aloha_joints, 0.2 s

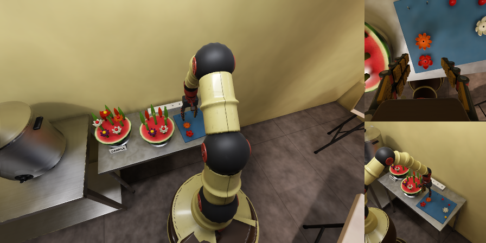R joints 30 20 30 91 1 38 -5, 525 -285 170, 0 1 -100, -43 -90 -1, 70. Torso joints 299. Camera 37 144 982, 47 -36 -80, -60 -80 0
[0.527, 0.357, 0.531, 1.586, 0.013, 0.662, -0.093, 0.53, 0.299]

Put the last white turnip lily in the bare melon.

[0.606, 0.424, 0.524, 1.523, -0.001, 0.659, -0.135, 0.53, 0.299]
